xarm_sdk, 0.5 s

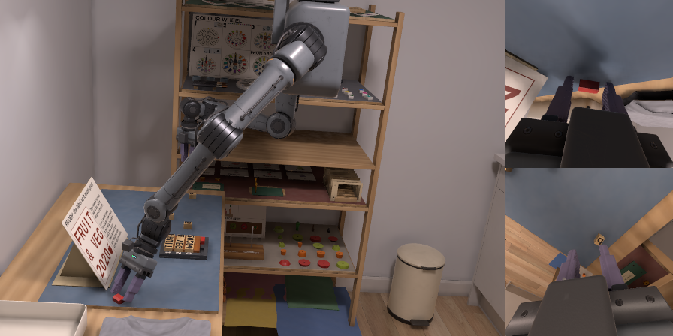R 400 -267 201, 0 0 -100, 82 -57 0, 33. L 490 435 31, 37 44 -82, -77 64 0, 45. Base. Camera 162 1800 920, -1 -94 -33, -100 -2 8
right.set_servo_cartesian([399.5, -267.4, 200.7, -179.8, 0.1, 55.2])
right.set_gripper_position(297)
left.set_servo_cartesian([489.7, 435.3, 31.4, -179.9, 35.0, -129.5])
left.set_gripper_position(410)
base.move(0.0, 0.0, 0.0)

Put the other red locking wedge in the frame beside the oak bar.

right.set_servo_cartesian([399.6, -267.4, 200.8, -179.8, 0.1, 55.2])
left.set_servo_cartesian([489.6, 435.2, 44.5, -179.9, 35.0, -129.5])
left.set_gripper_position(170)
